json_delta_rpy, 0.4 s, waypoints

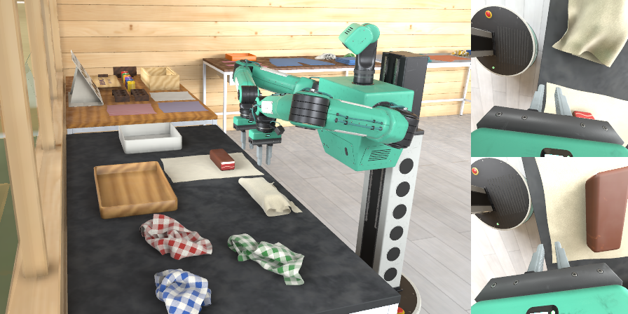R 415 -220 55, 0 1 -100, 100 -1 0, 23. L 423 -31 54, 0 0 -100, 100 -1 0, 23. Base. Camera 1087 1488 649, -32 -89 -33, -94 33 2

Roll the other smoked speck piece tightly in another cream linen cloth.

{"right": {"position": {"x": 12.7, "y": -53.5, "z": -31.4}, "rotation": {"roll": -0.5, "pitch": 0.1, "yaw": -0.1}}, "left": {"position": {"x": 13.2, "y": -53.4, "z": -31.0}, "rotation": {"roll": -0.1, "pitch": 0.0, "yaw": 0.0}}}
